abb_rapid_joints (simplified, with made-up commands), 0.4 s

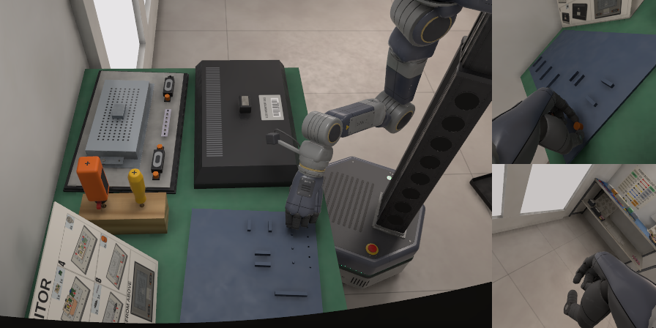R joints 42 49 6 52 -2 -64 -4, 532 -634 78, 0 0 -100, 73 -69 0, 4, tips 18 33 106, 18 61 108, 7 43 74, -10 40 66, -22 39 60. L joints 39 -3 21 110 -20 -77 35, 207 539 23, 0 0 -100, 9 -100 0, 7, tips 15 -31 124, 16 -61 126, 6 -44 75, -10 -40 66, -21 -39 59. Torso joints 618. Base. Camera 146 1099 935, 19 -58 -79, -93 -37 4
T_ROB_R: MoveAbsJ [42.3,49.4,5.7,51.9,-2.3,-64.0,-3.7], v10, fine, tool0;
T_ROB_R: g_MoveTo 4.4;
T_ROB_R: Set_thumb [18.0,32.7,106.1];
T_ROB_R: Set_index [18.1,60.8,107.5];
T_ROB_R: Set_middle [6.7,43.4,74.1];
T_ROB_R: Set_ring [-10.1,40.3,66.0];
T_ROB_R: Set_little [-21.6,38.7,59.9];
T_ROB_L: MoveAbsJ [38.7,-2.7,21.2,110.3,-20.0,-77.2,34.6], v10, fine, tool0;
T_ROB_L: g_MoveTo 6.7;
T_ROB_L: Set_thumb [15.1,-30.7,123.9];
T_ROB_L: Set_index [15.6,-60.7,125.7];
T_ROB_L: Set_middle [6.5,-44.0,74.6];
T_ROB_L: Set_ring [-9.7,-40.0,65.8];
T_ROB_L: Set_little [-21.1,-39.1,59.4];
Set_torso [618.5];
Set_base [0.0,0.0,0.0];

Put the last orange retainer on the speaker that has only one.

T_ROB_L: g_MoveTo 0.0;
T_ROB_L: Set_thumb [15.2,-34.5,124.9];
T_ROB_L: Set_index [16.8,-53.8,125.7];
T_ROB_L: Set_middle [6.4,-44.0,74.1];
T_ROB_L: Set_ring [-9.7,-39.9,65.8];
T_ROB_L: Set_little [-21.0,-39.5,59.2];
Set_base [0.1,0.0,0.0];
